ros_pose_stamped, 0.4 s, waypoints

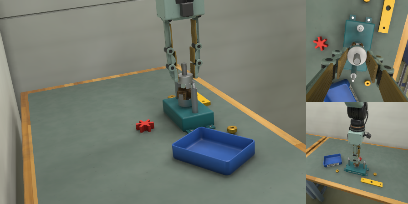R 779 -69 154, 0 0 -100, -100 0 0, 49. Camera 1197 1045 510, -25 -90 -35, -95 30 -10
pose: {position: {x: 0.7787, y: -0.0688, z: 0.1536}, orientation: {x: -0.706, y: 0.708, z: -0.001, w: 0.002}}
gripper: {position: 0.0487}

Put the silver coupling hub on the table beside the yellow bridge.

pose: {position: {x: 0.7264, y: -0.0681, z: 0.1570}, orientation: {x: -0.706, y: 0.708, z: 0.000, w: 0.000}}
gripper: {position: 0.0396}
